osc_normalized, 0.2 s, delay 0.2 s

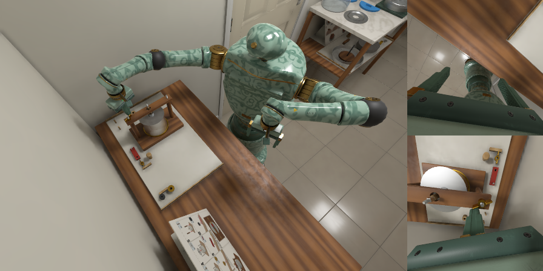R 577 -453 228, 2 0 -100, 100 -5 2, 0. L 399 139 213, -1 0 -100, 1 -100 0, 110. Base. Camera 886 148 1004, -42 -26 -87, -50 87 -2

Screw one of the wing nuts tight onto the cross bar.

[0.018, 0.057, 0.030, -0.003, 0.004, 0.109, 1.00, 0.000, 0.000, 0.000, 0.000, 0.000, 0.000, -1.00, 0.000, 0.000, 0.000]
